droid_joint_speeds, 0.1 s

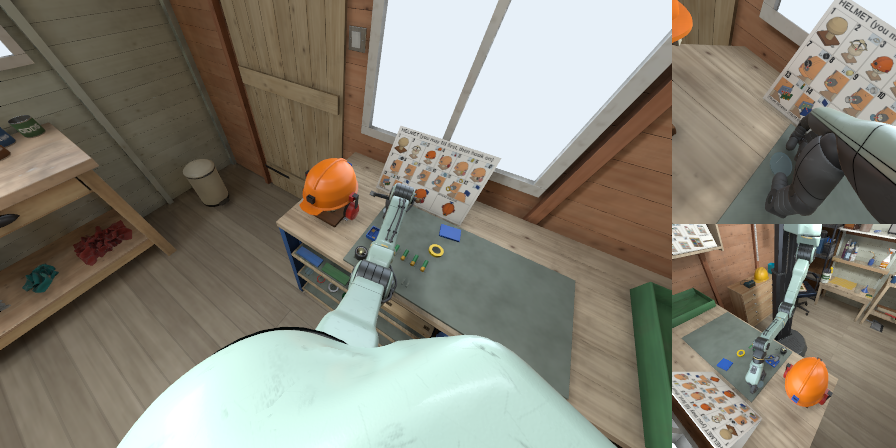R joints 59 41 56 4 -60 4, 502 -635 17, 9 5 -99, 48 -88 0, 26, tips 22 25 128, 22 88 130, 8 52 90, -13 49 80. Torso joints 586. Base. Head -36 52. Camera 91 -45 780, 50 -36 -78, -59 -81 0

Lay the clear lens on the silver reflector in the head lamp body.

[0.01, -0.02, -0.01, 0.00, 0.03, -0.01, 0.77, 0.000, 0.000, 0.000, 0.000, 0.000, 0.000, 0.000, 0.000, 0.000, 0.000, 0.000, 0.000, 0.000, 0.000, 0.000, 0.00, 0.00, 0.00]
